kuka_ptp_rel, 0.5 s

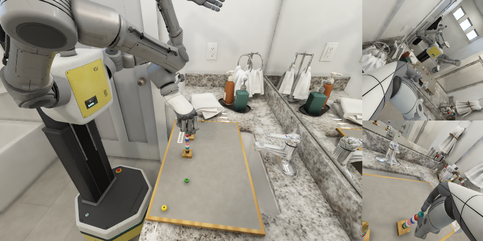R joints 122 47 -114 104 -96 74 -65, 599 -124 134, 2 -1 -100, 81 -58 2, 5, tips 17 36 123, 18 68 124, 7 47 73, -10 45 65. L joints 74 57 -2 119 68 -99 136, 609 230 551, 50 -85 -19, -77 -53 35, 104, tips 9 10 133, 25 -112 135, 7 -113 135, -11 -113 131. Torso joints 678. Base. Camera 717 -609 512, -23 80 -55, 97 26 -2

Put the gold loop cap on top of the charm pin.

R: PTP_REL {A1 1.52, A2 -0.90, A3 1.54, A4 -1.54, A5 1.64, A6 1.05, A7 -2.39}
R: GRIP(9.5)
R: SET_thumb({thumb_x -0.2, thumb_y -2.2, thumb_z 0.0})
R: SET_index({index_x 0.0, index_y 1.0, index_z 0.0})
R: SET_middle({middle_x 0.0, middle_y -0.1, middle_z 5.8})
R: SET_ring({ring_x 0.0, ring_y -1.0, ring_z 5.2})
L: PTP_REL {A1 -0.04, A2 0.02, A3 0.05, A4 0.01, A5 0.02, A6 0.01, A7 -0.02}
